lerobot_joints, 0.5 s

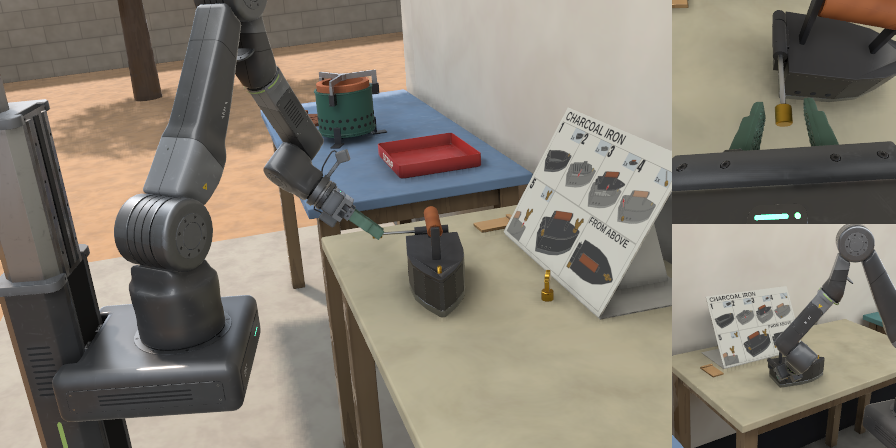R joints -61 44 100 104 -50 113, 400 307 887, 77 -16 -62, 2 -96 27, 40. Torso joints 459. Camera 418 -1144 1469, -6 93 -36, 99 3 -10
{"j1.pos": -61.4, "j2.pos": 43.7, "j3.pos": 100.4, "j4.pos": 103.7, "j5.pos": -50.4, "j6.pos": 113.4, "grip.pos": 37, "t1.pos": 459.0}

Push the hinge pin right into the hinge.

{"j1.pos": -62.1, "j2.pos": 40.1, "j3.pos": 99.7, "j4.pos": 110.1, "j5.pos": -53.4, "j6.pos": 111.5, "grip.pos": 52, "t1.pos": 459.0}
